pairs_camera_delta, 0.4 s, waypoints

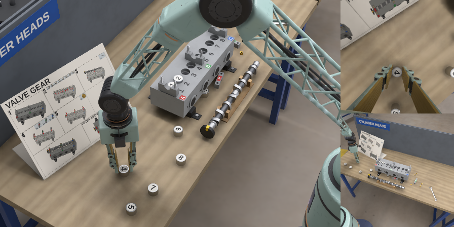R -158 174 1730, 0 67 74, 99 -9 7, 34. Camera 1438, 0 -67 -74

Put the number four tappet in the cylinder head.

position x=+0 y=-3 z=-4 grip=-10
